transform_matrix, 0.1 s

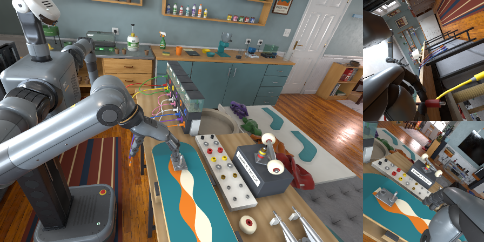R 444 -421 1175, 0 -1 -100, 100 0 0, 96, tips 17 -13 122, 29 106 123, 6 107 125, -18 107 121. L 317 454 861, 93 -30 -18, 27 94 -20, 0, tips 16 -35 107, 24 -52 109, 6 -45 63, -14 -42 57. Base. Camera 393 -826 1570, 24 79 -56, 97 -21 12
right matrix: 0.000 1.000 -0.003 0.444 1.000 0.000 -0.005 -0.421 -0.005 -0.003 -1.000 1.175; gripper: 0.096; thumb: 0.017 -0.013 0.122; index: 0.029 0.106 0.123; middle: 0.006 0.107 0.125; ring: -0.018 0.107 0.121
left matrix: -0.233 0.268 0.935 0.317 -0.137 0.943 -0.305 0.454 -0.963 -0.199 -0.182 0.861; gripper: 0.000; thumb: 0.016 -0.035 0.107; index: 0.024 -0.052 0.109; middle: 0.006 -0.045 0.063; ring: -0.014 -0.042 0.057
base: 0.000 0.000 0.000

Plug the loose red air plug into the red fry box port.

right matrix: 0.001 1.000 -0.004 0.444 1.000 -0.001 -0.004 -0.421 -0.004 -0.004 -1.000 1.175
left matrix: -0.171 0.462 0.870 0.318 0.030 0.885 -0.464 0.447 -0.985 -0.053 -0.165 0.894; thumb: 0.019 -0.047 0.101; index: 0.023 -0.041 0.101; ring: -0.013 -0.042 0.056
base: 0.000 0.000 -0.001
